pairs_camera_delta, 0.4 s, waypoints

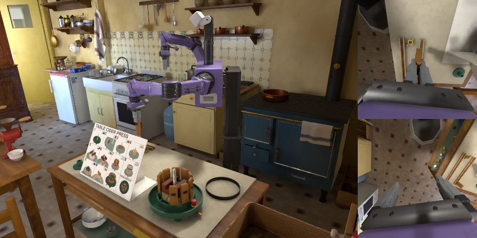R -94 -393 1929, 4 94 35, -14 35 -93, 94. L -256 7 1575, 3 93 35, -72 27 -64, 11. Base. Camera 794, -4 -94 -35

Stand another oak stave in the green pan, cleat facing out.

R: position x=+0 y=+0 z=+0 rotation rx=+0.1 ry=+0.0 rz=+0.0 | L: position x=+47 y=-22 z=-181 rotation rx=+0.3 ry=+8.4 rz=+2.8 grip=-11
